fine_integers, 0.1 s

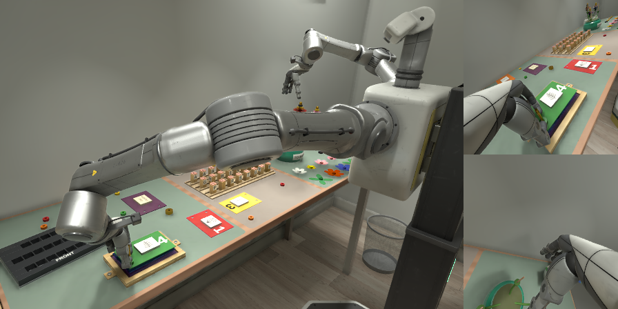R 602 -304 318, 0 0 -100, 87 -49 0, 104, tips 9 -10 133, 25 112 135, 7 113 135, -11 113 131. L 402 666 51, -12 -23 -97, -86 50 -1, 7, tips 17 -35 123, 18 -67 124, 7 -48 73, -11 -45 65. Base. Camera -181 966 569, 62 -70 -36, -73 -68 5
60231,-30353,31778,27047,15908,51,10370,876,-995,13308,2489,11223,13492,653,11267,13535,-1138,11307,13135,40193,66602,5147,14477,-25240,2058,683,1699,-3452,12265,1841,-6736,12433,698,-4775,7320,-1060,-4478,6522,0,0,0

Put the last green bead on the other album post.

60208,-30400,31777,27061,15915,71,10370,877,-993,13308,2491,11221,13493,655,11266,13535,-1140,11305,13136,40496,66432,8366,14477,-25244,2047,1543,1610,-2818,12264,1745,-7345,12383,698,-4672,7843,-1059,-4367,6996,-12,16,-1
